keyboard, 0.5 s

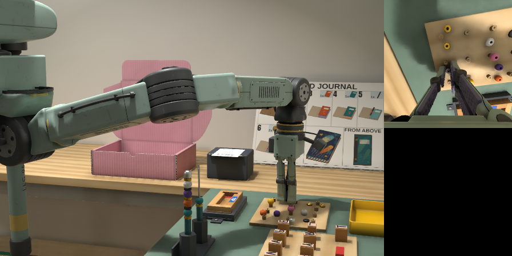R 230 339 1241, -1 100 0, -44 0 -90, 11. Camera 369, 0 14 99, 100 0 0

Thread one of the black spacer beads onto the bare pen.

> a21 r46 s24 q6 x3
